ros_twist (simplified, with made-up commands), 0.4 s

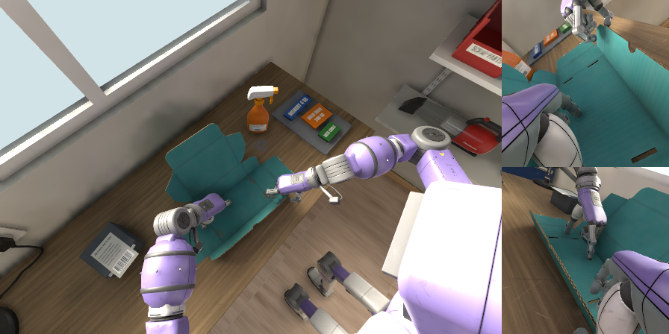R 442 -29 835, -4 24 -97, 71 69 14, 30, tips 16 16 107, 16 79 107, 6 43 74, -10 40 66. L 548 168 813, 1 1 -100, -10 99 1, 69, tips 16 9 122, 16 -107 123, 6 -44 74, -10 -40 66. Base. Camera 359 191 1577, 30 -27 -92, -64 -77 1

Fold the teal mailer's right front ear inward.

right_twist: {linear: {x: 0.116, y: 0.004, z: 0.001}, angular: {x: 0.00, y: 0.01, z: 0.06}}
right_gripper: {position: 0.030}
right_thumb: {thumb_x: 0.000, thumb_y: 0.000, thumb_z: 0.000}
right_index: {index_x: 0.000, index_y: 0.000, index_z: 0.000}
right_middle: {middle_x: 0.000, middle_y: 0.000, middle_z: 0.000}
right_ring: {ring_x: 0.000, ring_y: 0.000, ring_z: 0.000}
left_twist: {linear: {x: 0.000, y: 0.000, z: 0.000}, angular: {x: 0.00, y: 0.00, z: 0.00}}
left_gripper: {position: 0.054}
left_thumb: {thumb_x: 0.000, thumb_y: 0.000, thumb_z: 0.000}
left_index: {index_x: -0.001, index_y: 0.018, index_z: 0.005}
left_middle: {middle_x: 0.000, middle_y: 0.000, middle_z: 0.000}
left_ring: {ring_x: 0.000, ring_y: 0.000, ring_z: 0.000}
cmd_vel: {linear: {x: 0.000, y: 0.000}, angular: {z: 0.000}}
